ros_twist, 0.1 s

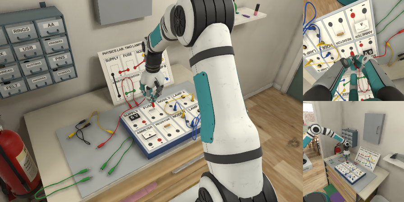R 622 -157 192, 0 0 -100, 95 33 0, 4, tips 0 -6 149, 10 -1 147, 5 10 148, -7 10 148, -11 -2 148. Base. Camera -35 255 811, 66 -41 -63, -52 -85 1

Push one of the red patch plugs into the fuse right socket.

twist: {linear: {x: 0.041, y: -0.157, z: -0.102}, angular: {x: 0.00, y: -0.01, z: 0.10}}
gripper: {position: 0.000}
thumb: {thumb_x: 0.000, thumb_y: 0.000, thumb_z: 0.000}
index: {index_x: 0.000, index_y: 0.000, index_z: 0.000}
middle: {middle_x: 0.000, middle_y: 0.000, middle_z: 0.000}
ring: {ring_x: 0.000, ring_y: 0.000, ring_z: 0.000}
little: {little_x: 0.000, little_y: 0.000, little_z: 0.000}
cmd_vel: {linear: {x: 0.000, y: 0.000}, angular: {z: 0.00}}
